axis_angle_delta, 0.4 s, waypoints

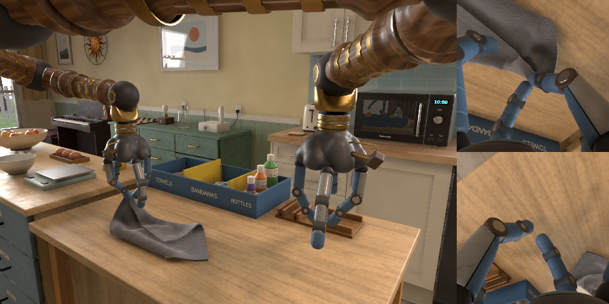R 541 -452 159, 0 0 -100, -27 96 0, 12, tips 0 -12 179, 138 0 162, 0 20 179, -139 0 161. L 473 105 102, -1 0 -100, -96 27 1, 1, tips 0 5 176, 75 0 179, -1 -15 178, -139 0 161. Base. Camera -70 -678 437, 77 60 -23, 61 -79 0

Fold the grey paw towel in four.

right rotation: 0.01 0.20 0.98 0.8; gripper: 1.3; thumb: 0.0 0.0 0.0; index: 0.1 0.0 0.0; middle: 0.0 0.0 -0.1; ring: 0.0 0.0 0.0
left position: -0.1 2.0 -3.0; rotation: 0.18 0.19 -0.97 0.7; gripper: 0.0; thumb: 0.0 -1.0 -0.7; index: 0.0 0.0 0.0; middle: 0.1 1.3 -0.7; ring: 0.0 0.0 0.0
base: 0.0 0.0 0.0
